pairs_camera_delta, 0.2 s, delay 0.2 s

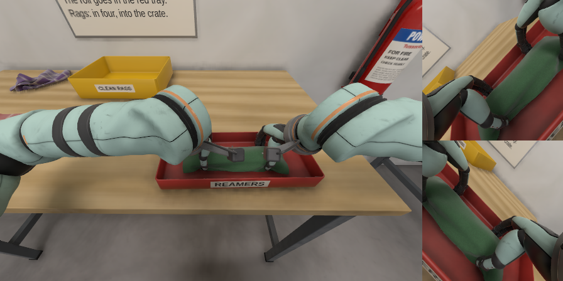R 126 35 369, -7 70 71, -9 -72 69, 49, tips 13 8 105, 18 69 106, 3 69 105. L -12 37 370, 8 70 71, -8 71 -70, 49, tips 13 -8 105, 18 -70 106, 4 -70 105. Base. Head 0 22. Camera 306, 0 -71 -70

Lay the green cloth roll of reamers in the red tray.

R: position x=-1 y=+0 z=-3 rotation rx=-0.1 ry=+0.0 rz=-0.1 grip=+14 thumb thumb_x=-1 thumb_y=-6 thumb_z=+0 index index_x=+0 index_y=+8 index_z=+0 middle middle_x=+0 middle_y=+8 middle_z=+0 | L: position x=+0 y=+0 z=-1 grip=+14 thumb thumb_x=+0 thumb_y=+7 thumb_z=+0 index index_x=+0 index_y=-7 index_z=+0 middle middle_x=+0 middle_y=-7 middle_z=+0 | base forward=+0 left=+0 turn_left=+0.0
